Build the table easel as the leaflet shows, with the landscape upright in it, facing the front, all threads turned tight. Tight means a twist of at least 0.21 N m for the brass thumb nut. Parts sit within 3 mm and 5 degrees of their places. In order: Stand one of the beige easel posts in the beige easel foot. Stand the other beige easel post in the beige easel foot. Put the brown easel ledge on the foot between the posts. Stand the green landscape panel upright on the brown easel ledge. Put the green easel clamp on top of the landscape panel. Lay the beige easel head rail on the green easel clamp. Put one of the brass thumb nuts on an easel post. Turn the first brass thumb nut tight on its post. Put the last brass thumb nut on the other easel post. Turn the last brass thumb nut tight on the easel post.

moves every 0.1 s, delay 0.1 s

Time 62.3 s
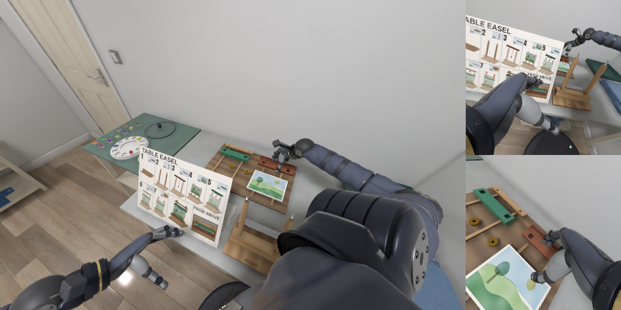C545 R553648387477597496514508599070t515504624i524589626m507589625r490540566l479539560e607593296 L456623280576564494492500400096t515512623i521394624m504394625r487393622l472396602e370582194 E462544

R505503523507514488500
R505505520507514488500
R504507517507513488500
R503510513505512490500e484512514
R502513508504509492500e486511510
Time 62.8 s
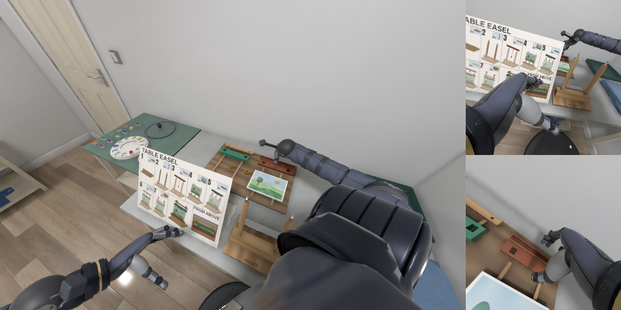C545 R556651399499599511538490592070t515504624i524589626m507589625r490540566l479539560e599598306 L456623280576564494492500400096t515512623i521394624m504394625r487393622l472396602e370582194 E462544

R501513504503506495500
R500511501
R500507500
hold
hold
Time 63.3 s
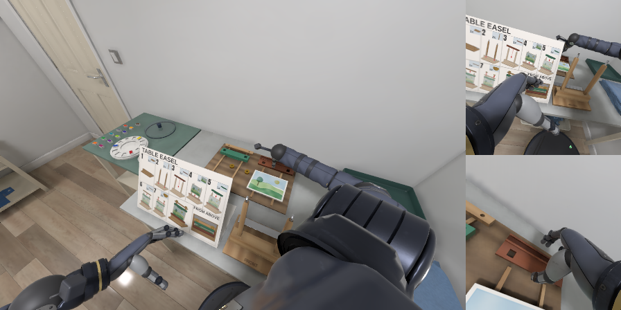C545 R557656401506599514544484588070t515504624i524589626m507589625r490540566l479539560e594602309 L456623280576564494492500400096t515512623i521394624m504394625r487393622l472396602e370582194 E462544

hold
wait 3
R500503500501500499500
R499506500501500498500
R499510500501501498500
R499514500502501498500
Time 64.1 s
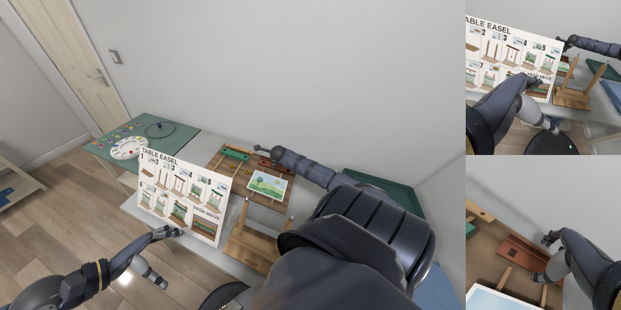C545 R557658401508599515544483588070t515504624i524589626m507589625r490540566l479539560e593603309 L456623280576564494492500400096t515512623i521394624m504394625r487393622l472396602e370582194 E462544

R500515501
R500514500t500504500i500498500m500496500
R500510500t500512500i500490500m500488500
R500507500t500512500i500490500m500488500
Rt500504500i500490500m500495500
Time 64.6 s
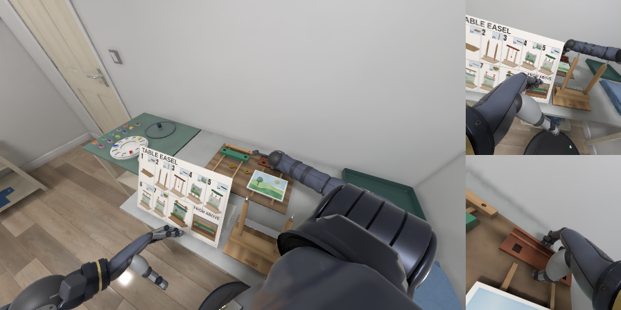C545 R557665401509598517544481588056t515511625i524583626m507581625r490540566l479539560e590607308 L456623280576564494492500400096t515512623i521394624m504394625r487393622l472396602e370582194 E462544

R500502499t501498500m500502500
Rt501505499i499498499m499497499r500500499l500500499
Rt501513499i499496499m499492499r500500497l500500498
Rt502520498i499492499m500490498l501500497
Rr500500497
Rt501520497i499490499m500489498r500500497l501501497
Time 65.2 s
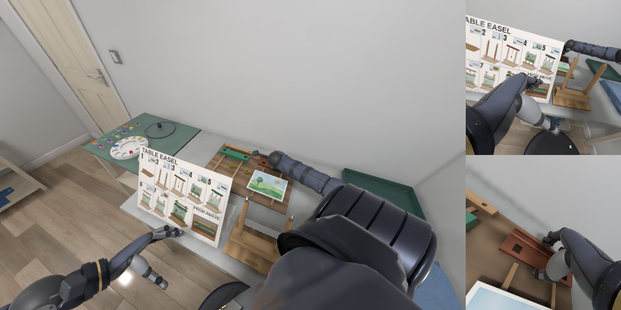C545 R557665401509598517544481588051t515513624i524579625m506579625r490540564l479539558e590607308 L456623280576564494492500400096t515512623i521394624m504394625r487393622l472396602e371582194 E462544

Rr500500497
Rr500500497l500500498
Rr500500497l500500498
hold
Rr500501498l500501498
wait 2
R500498500r499501498l500501499
R500493500500499500500
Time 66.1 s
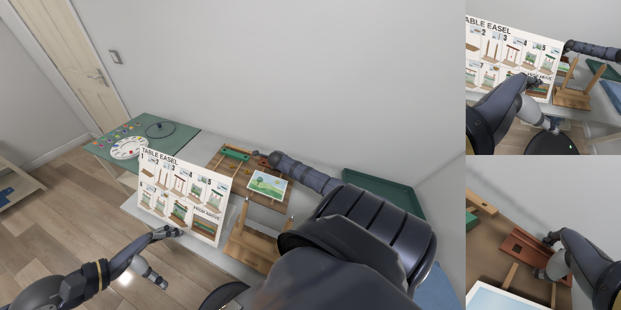C545 R557665401509598517544481588051t514513624i523579625m506579625r490541558l479540552e590607308 L456623280576564494492500400096t515512623i521394624m504394625r487393622l472396602e371582194 E462544

R500484500500498500500
R499475499499497500500i500490499r500502499l500501499
R497470498498494499500e514478507
R495469498496489499500
R493470496494485499500
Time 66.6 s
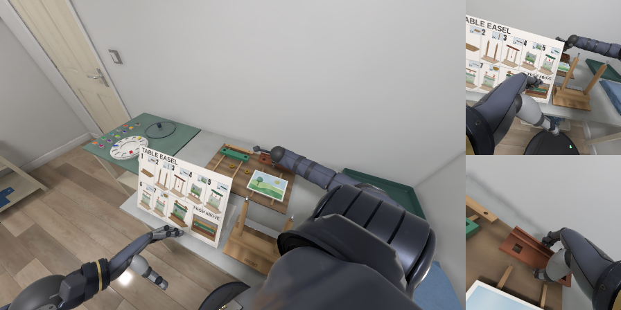C545 R556656400509598516539482590051t514513624i524579626m506579625r490543556l478542551e595602309 L456623280576564494492500400096t515512623i521394624m504394625r487393622l472396602e370582194 E462544

R490470494494483500500
R487471492494482500500
R485472490494482500500
R483474488494482500500
R483476486495482500500
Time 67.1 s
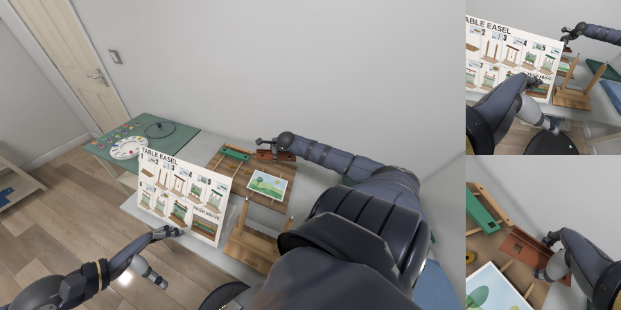C545 R550640396506600507510492599051t514513624i524579626m507579625r490543556l478542551e602586311 L456623280576564494492500400096t515512623i521394624m504394625r487393622l472396602e370582194 E462544

R483477484495481500500
R484478482495481500500
R484479481496481501500
R485480480497482501500
R486482479497482501500
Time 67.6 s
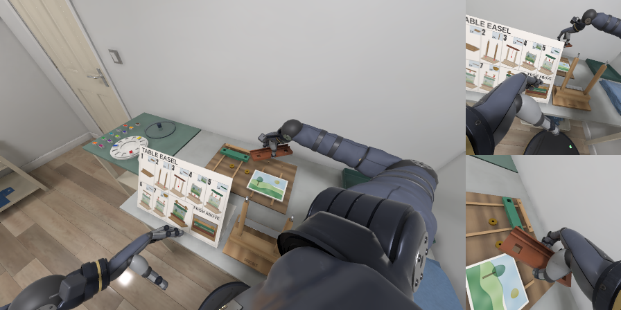C545 R542629388505600501478500598051t514513624i524579626m507579625r490543556l478542551e606580310 L456623280576564494492500400096t515512623i521394624m504394625r487393622l472396602e370582194 E462544

R486483478497481501500
R487483478497481501500
R489483478498481501500
R490485477498481501500
R490486476498481501500
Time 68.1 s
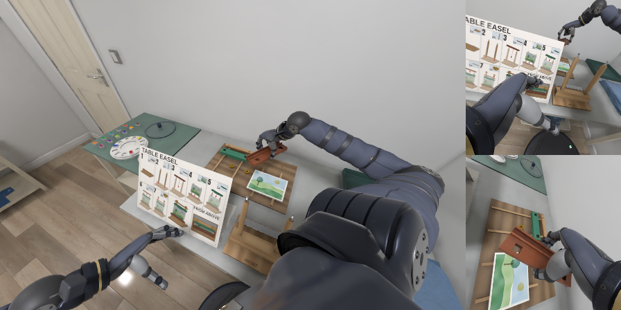C545 R534619376503600497443504582051t514513624i524579626m507579625r490543556l478542551e607582306 L456623280576564494492500400096t515512623i521394624m504394625r487393622l472396602e370582194 E462544

R491486476498481502500e503499495
R492486476499481502500e502501495
R493487476499481502500
R494487475499481502500
R495488475499481502500
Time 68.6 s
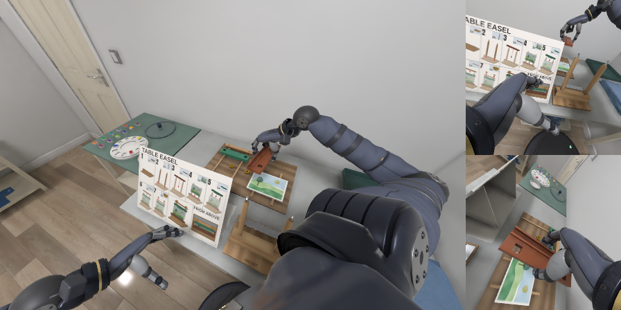C545 R529612363501600496417503556051t514513624i524579626m507579625r490543556l478542551e608583304 L456623280576564494492500400096t515512623i521394624m504394625r487393622l472396602e370582194 E462544

R495488476499481502500
R495488476499481502500
R496489476499481502500
R497490476498481502500
R498490476498481503500
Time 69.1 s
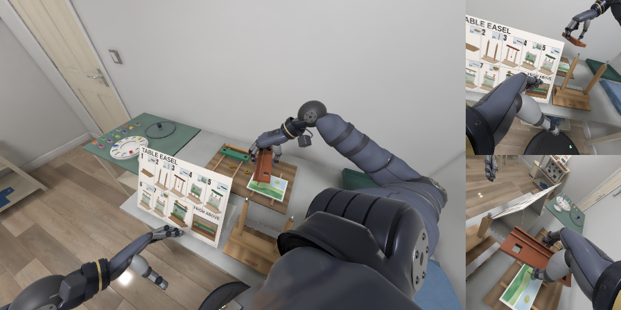C545 R526606350500600496404501527051t514513624i524579626m507579625r490543556l478542551e608585302 L456623280576564494492500400096t515512623i521394624m504394625r487393622l472396602e370582194 E462544

R499490476499481503500
R499490476499482503500e500499500
R499491476499482503500
R499491477499481503500
R500492477499481503500
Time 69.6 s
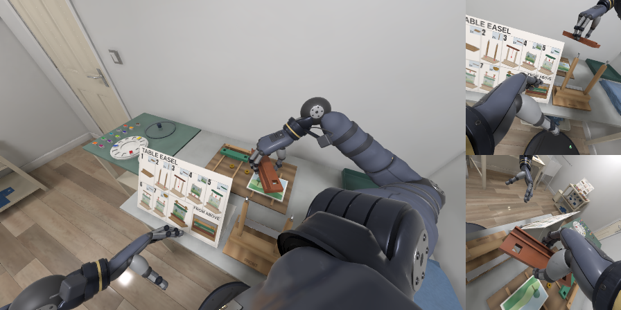C545 R525601336496600493401495488051t514513624i524579626m507579625r490543556l478542551e607586302 L456623280576564494492500400096t515512623i521394624m504394625r487393622l472396602e370582194 E462544

R500492478499481503500
R501493478498481503500
R501493478498481503500
R501494478499482503500
R501495478499482503500
